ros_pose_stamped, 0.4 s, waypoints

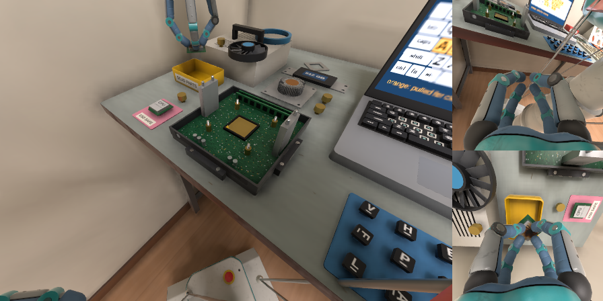R 543 -112 950, 0 0 -100, 22 98 0, 17, tips 0 -14 122, 17 0 122, 0 17 122, -16 0 122. L 170 99 872, 19 -95 -26, -33 -31 89, 13, tips 0 14 123, 13 0 124, 0 -13 124, -13 0 123. Base. Head -21 50. Camera 148 -28 1066, 60 -23 -77, -36 -93 0
right_pose: {position: {x: 0.5434, y: -0.1123, z: 0.9500}, orientation: {x: -0.110, y: -0.994, z: 0.000, w: 0.002}}
right_gripper: {position: 0.0173}
right_thumb: {thumb_x: 0.0000, thumb_y: -0.0139, thumb_z: 0.1218}
right_index: {index_x: 0.0166, index_y: 0.0000, index_z: 0.1223}
right_middle: {middle_x: 0.0000, middle_y: 0.0167, middle_z: 0.1221}
right_ring: {ring_x: -0.0163, ring_y: 0.0000, ring_z: 0.1221}
left_pose: {position: {x: 0.1698, y: 0.0995, z: 0.8722}, orientation: {x: 0.791, y: -0.079, z: 0.176, w: 0.580}}
left_gripper: {position: 0.0134}
left_thumb: {thumb_x: 0.0000, thumb_y: 0.0135, thumb_z: 0.1232}
left_index: {index_x: 0.0135, index_y: 0.0000, index_z: 0.1235}
left_middle: {middle_x: 0.0000, middle_y: -0.0133, middle_z: 0.1237}
left_ring: {ring_x: -0.0134, ring_y: 0.0000, ring_z: 0.1232}
base: {forward: 0.0000, left: 0.0000, turn_left: 0.000}
head: {pan: -0.372, tilt: 0.873}

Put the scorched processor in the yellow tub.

right_pose: {position: {x: 0.5548, y: -0.1115, z: 0.9201}, orientation: {x: -0.142, y: -0.990, z: -0.003, w: -0.003}}
right_gripper: {position: 0.0025}
right_thumb: {thumb_x: 0.0000, thumb_y: -0.0040, thumb_z: 0.1164}
right_index: {index_x: -0.0014, index_y: 0.0000, index_z: 0.1123}
right_middle: {middle_x: 0.0000, middle_y: -0.0001, middle_z: 0.1130}
right_ring: {ring_x: 0.0006, ring_y: 0.0000, ring_z: 0.1130}
left_pose: {position: {x: 0.1694, y: 0.0994, z: 0.8722}, orientation: {x: 0.791, y: -0.079, z: 0.176, w: 0.580}}
left_gripper: {position: 0.0132}
left_thumb: {thumb_x: 0.0000, thumb_y: 0.0136, thumb_z: 0.1232}
left_index: {index_x: 0.0136, index_y: 0.0000, index_z: 0.1235}
left_middle: {middle_x: 0.0000, middle_y: -0.0134, middle_z: 0.1237}
left_ring: {ring_x: -0.0135, ring_y: 0.0000, ring_z: 0.1232}
